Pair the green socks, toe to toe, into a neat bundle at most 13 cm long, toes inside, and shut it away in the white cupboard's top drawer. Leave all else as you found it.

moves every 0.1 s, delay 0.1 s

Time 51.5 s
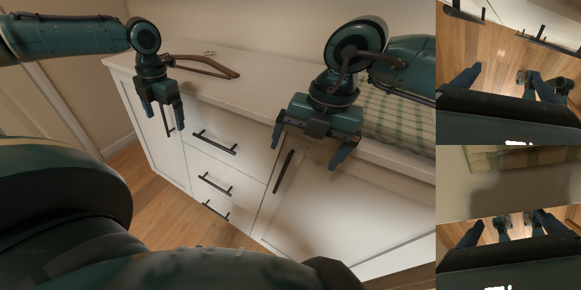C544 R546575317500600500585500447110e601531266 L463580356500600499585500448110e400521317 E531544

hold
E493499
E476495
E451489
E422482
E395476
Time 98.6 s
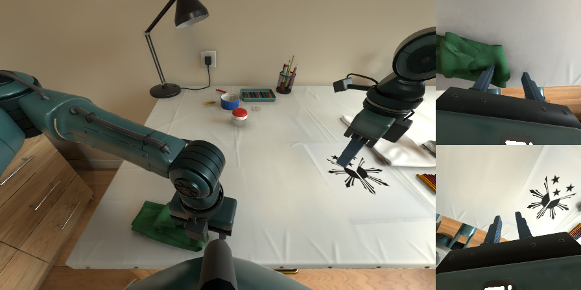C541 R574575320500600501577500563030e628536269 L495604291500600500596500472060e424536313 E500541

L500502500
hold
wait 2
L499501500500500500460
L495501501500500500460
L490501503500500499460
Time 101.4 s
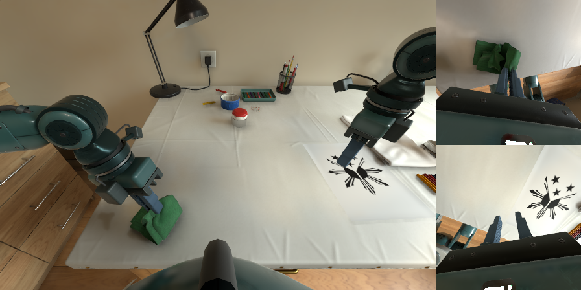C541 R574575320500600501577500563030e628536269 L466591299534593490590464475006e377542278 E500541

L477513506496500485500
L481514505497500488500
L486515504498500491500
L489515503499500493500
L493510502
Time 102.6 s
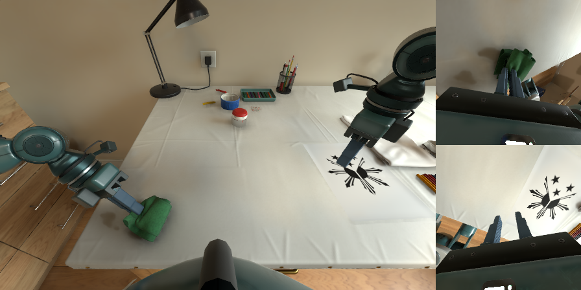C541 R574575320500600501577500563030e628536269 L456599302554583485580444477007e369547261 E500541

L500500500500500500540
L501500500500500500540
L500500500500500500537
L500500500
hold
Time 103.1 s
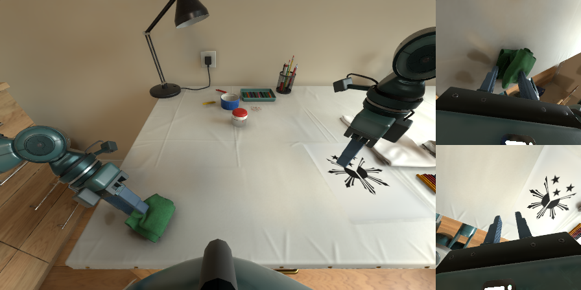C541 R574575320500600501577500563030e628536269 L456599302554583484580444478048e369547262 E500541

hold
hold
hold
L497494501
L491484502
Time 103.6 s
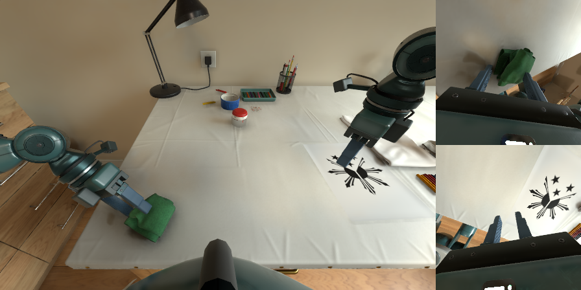C541 R574575320500600501577500563030e628536269 L456599302554583484580444478067e369547262 E500541

L489474503502500505500
L494468502504500514500
L506472499505500522500e512483533
L521484495506500526500e524477554
L532497491506500525500
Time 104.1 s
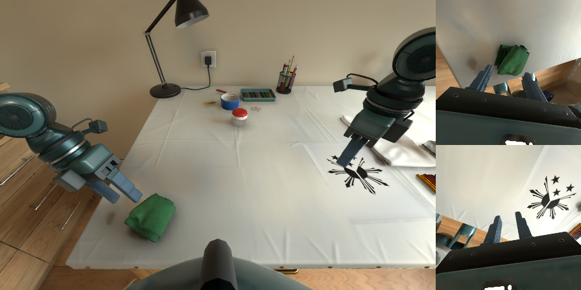C541 R574576320500600501577500563030e628536269 L455586303533594490590465475067e374540273 E500541

L539507489505500521500
L538510490504500516500
L531509491503500512500
L519506494502500507500
L508503497
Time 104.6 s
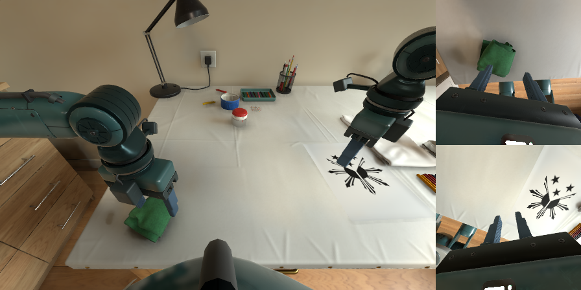C541 R574575320500600501577500563030e628536269 L471588298502600498596498473067e395532297 E500541

L502501499500500500500
hold
L500500500500500500500
L499505501
L496514501
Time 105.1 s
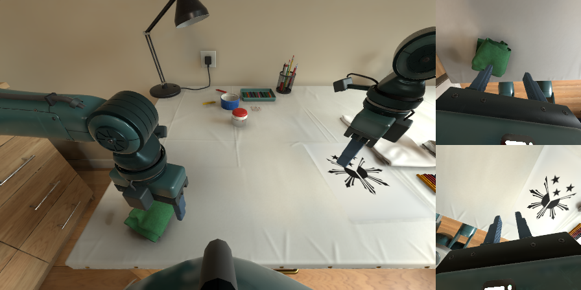C541 R574575320500600501577500563030e628536269 L473589297500600500596500473067e398532300 E500541

L495520501
L495520501
L496517501
L498513501
L499510500
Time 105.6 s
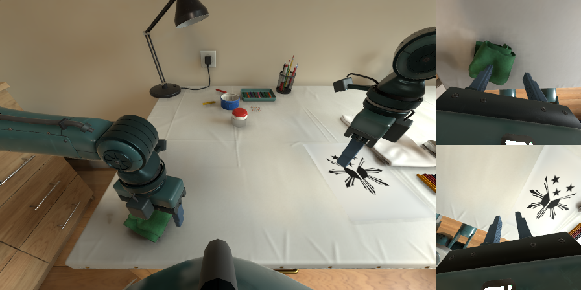C541 R574575320500600501577500563030e628536269 L471599298500600499596500473067e396538299 E500541

L500506500
L500503500
L500502500
L500502500
hold
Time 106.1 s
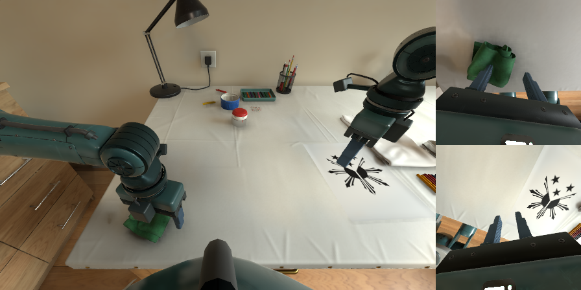C541 R574575320500600501577500563030e628536269 L471601298500600500596500473067e396539300 E500541

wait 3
L500501500
L500502500
hold
L500502500
hold
hold
L500501500500500499460
L495501501500500499460
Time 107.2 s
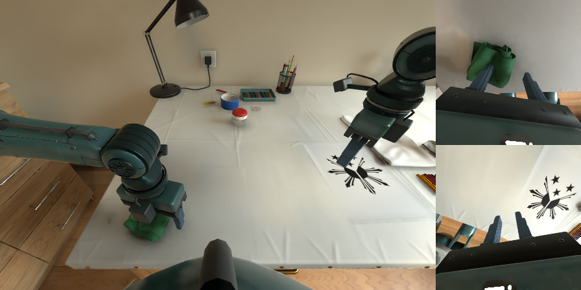C541 R574575320500600501577500563030e628536269 L471602298500600500596500473066e396539300 E500541

L489502503500500500460
L487502503500500500460
L488501503500500500460
L490501503500500500490
L493501502500500500490
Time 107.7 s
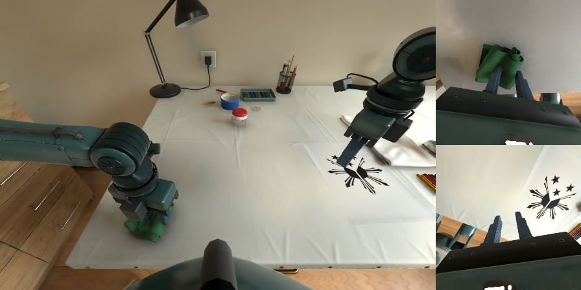C541 R574575320500600501577500563030e628536269 L466602299500600500596500473027e392539296 E500541

L497502500500500500490
L499502500500500500490
L499501500500500500492
L499501500500500500493
L499501500499500500494
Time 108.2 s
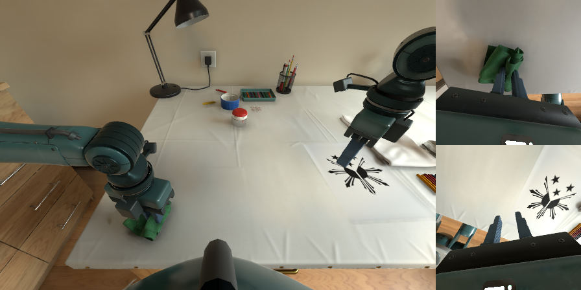C541 R574575320500600501577500563030e628536269 L465601299500600500596500473010e390540294 E500541

L500502500499500500495
L500502500500500500495
hold
hold
hold
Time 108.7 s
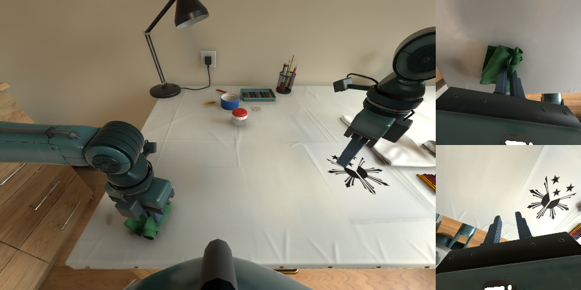C541 R574575320500600501577500563030e628536269 L465601299500600500596500472008e390540294 E500541

hold
L495491501
L491480502
L488473504500499500500
L488470506
L487468511500497500500
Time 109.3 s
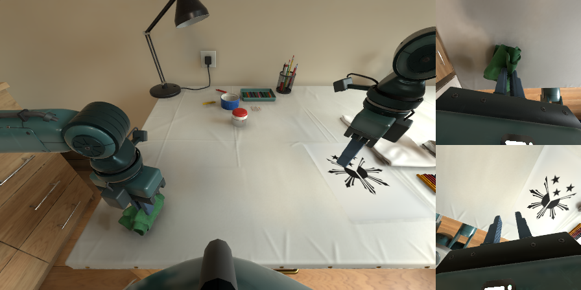C541 R574575320500600500577500563030e628536269 L461593301500600500596500473008e387537291 E500541

L487467516500494500500
L488467522500492500500
L489468527500490500500
L489468529500489500500e503486499
L489469528500489500500
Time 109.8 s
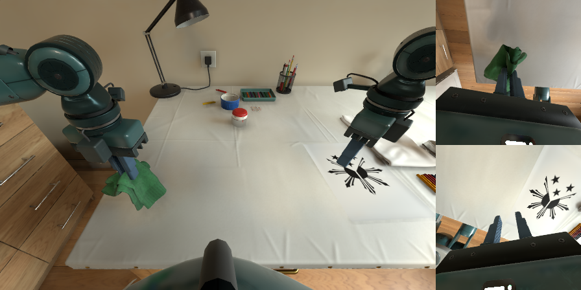C541 R574575320500600501577500563030e628536269 L454573313500600500599500489008e384529286 E500541

L491473524500491500500
L493480518500493500500
L496490510
L499497503
L500500500
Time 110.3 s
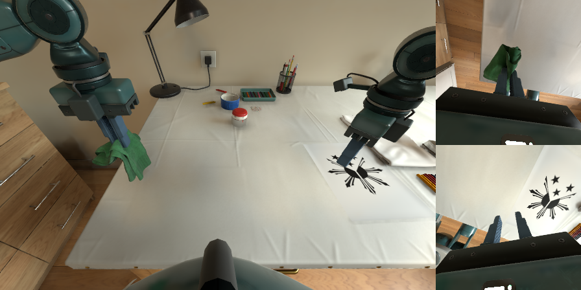C541 R574575320500600501577500563030e628536269 L451564322500600500600500499008e386526287 E500541

hold
hold
hold
hold
hold
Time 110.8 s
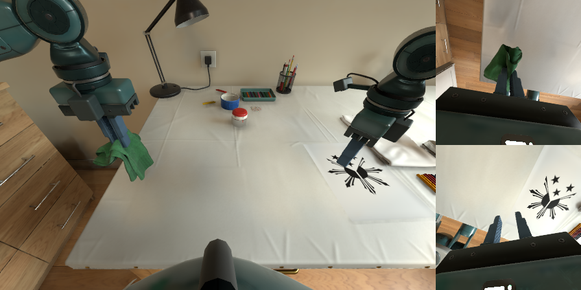C541 R574575320500600501577500563030e628536269 L451564321500600500600500499008e386526287 E500541

hold
hold
hold
hold
hold
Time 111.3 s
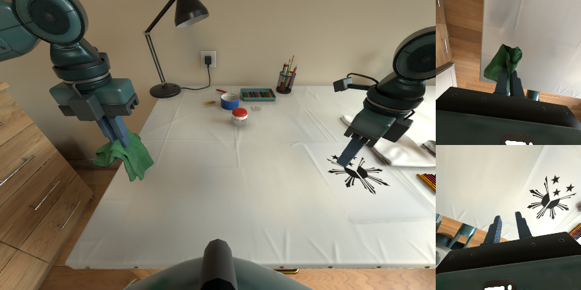C541 R574575320500600501577500563030e628536269 L451564321500600500600500499008e386526287 E500541

hold
hold
hold
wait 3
B499501501
B496503505
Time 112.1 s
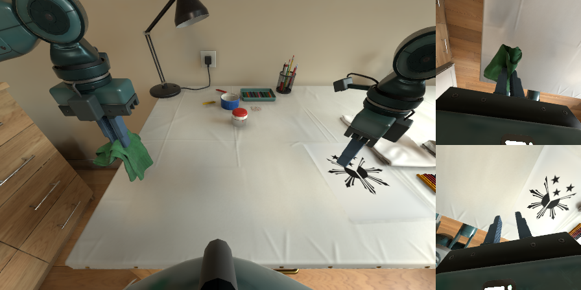C541 R574575320500600500577500563030e628536269 L451565321500600500600500499008e386526287 E500541

B491507512
B486512520
B480516527
B475520534
B470523540
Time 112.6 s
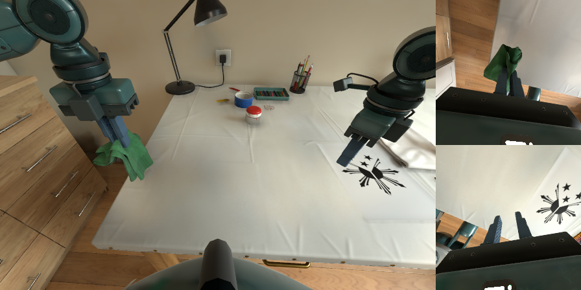C542 R574575320500600500577500563030e630536268 L451565321500600500600500499008e388526290 E500541

B466526546
B463529550
B460531554
B457533558
B455534561
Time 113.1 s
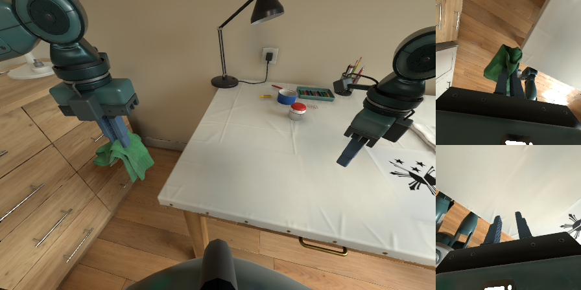C541 R574575320500600500577500563030e628536269 L451565321500600500600500499008e386526287 E500541

B454535562
B453535562
B453535562
B454534562
L500500500500499501500 B455534560
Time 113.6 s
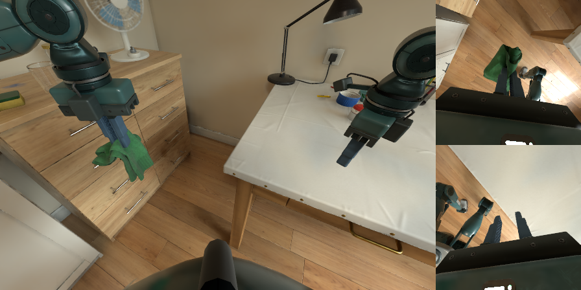C541 R574575320500600500577500563030e628536269 L451565321501600500600499499008e386526287 E500541

B457533557
B460530553
B464527549
B468525544
B472523539
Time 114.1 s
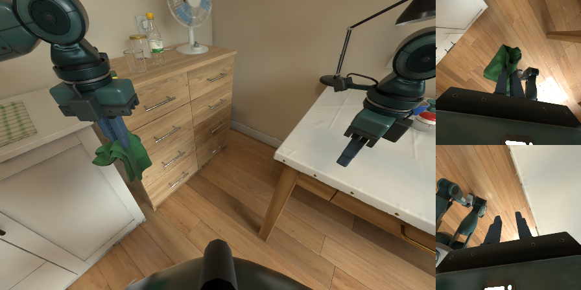C541 R574575320500600500577500563030e630536269 L451565321500600500600500499008e389526291 E500541

B476519533
B481515526
B487511518
B492507511
hold
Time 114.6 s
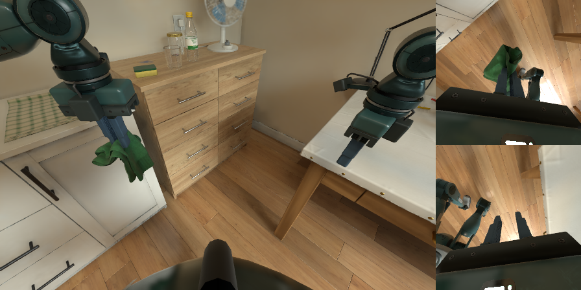C541 R574575320500600501577500563030e629536269 L451565321500600500600500499008e387526288 E500541

B500502503
B500504505
B499508509
B499512512
L500500500 B499515515
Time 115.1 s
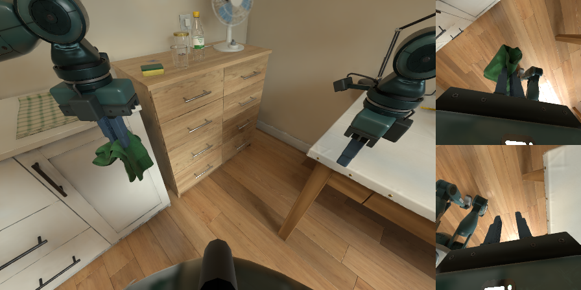C541 R574575320500600501577500563030e629536268 L451564321500600500600500499008e387526288 E500541

B499517519
B498520522
B498523525
B498526528
B498528531
